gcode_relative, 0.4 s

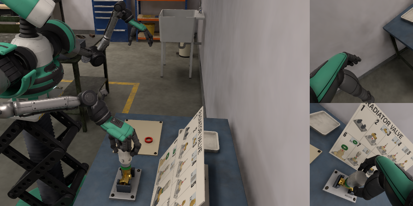R 483 -324 151, 0 0 -100, 100 -7 0, 44, tips 15 17 124, 24 76 126, 6 76 125, -10 40 66, -21 40 59. L 420 423 299, 0 0 -100, -100 0 0, 96, tips 15 12 123, 21 -106 124, 4 -106 125, -13 -107 122, -28 -104 102. Base. Camera 666 -1027 726, -10 87 -48, 99 11 0

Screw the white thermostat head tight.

T1 G91 G1 X0.5 Y0.3 Z0.1 A0.2 B-0.3 C0.3 S37.9
T1 M100 (thumb) 0.1 -1.8 0.0
T1 M100 (index) 0.0 -0.8 -0.9
T1 M100 (middle) 0.0 -5.7 0.0
